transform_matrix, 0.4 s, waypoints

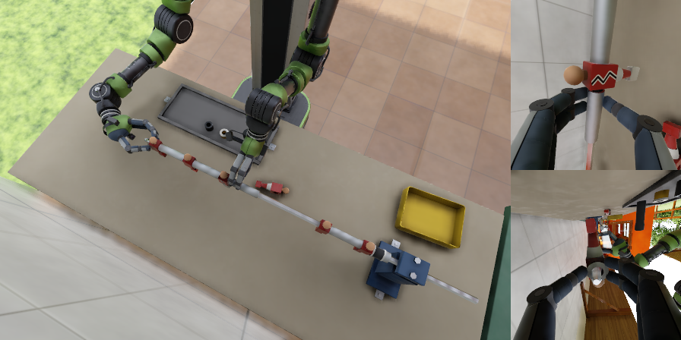R 650 -104 127, 0 100 0, -100 0 0, 24, tips 0 -20 145, 12 20 146, -12 21 147. L 645 201 131, 88 0 -47, -47 0 -88, 17, tips 0 16 144, 12 -18 146, -12 -18 146. Base. Camera 838 361 889, -31 -16 -94, -45 89 -1
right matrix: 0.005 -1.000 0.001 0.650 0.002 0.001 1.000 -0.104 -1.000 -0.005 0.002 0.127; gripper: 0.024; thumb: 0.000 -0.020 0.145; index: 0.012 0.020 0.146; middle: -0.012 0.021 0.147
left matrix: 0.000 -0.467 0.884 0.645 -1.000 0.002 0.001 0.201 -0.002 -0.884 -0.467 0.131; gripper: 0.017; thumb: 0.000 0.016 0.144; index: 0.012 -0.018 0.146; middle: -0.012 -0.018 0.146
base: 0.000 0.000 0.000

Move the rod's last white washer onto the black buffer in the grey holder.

right matrix: 0.005 -1.000 0.001 0.650 0.002 0.001 1.000 -0.139 -1.000 -0.005 0.002 0.127; gripper: 0.009; thumb: 0.000 -0.014 0.143; index: 0.012 0.016 0.146; middle: -0.012 0.015 0.146
left matrix: 0.000 -0.467 0.884 0.645 -1.000 0.002 0.001 0.200 -0.002 -0.884 -0.467 0.131; gripper: 0.002; thumb: 0.000 0.003 0.139; index: 0.012 -0.007 0.142; middle: -0.012 -0.007 0.142
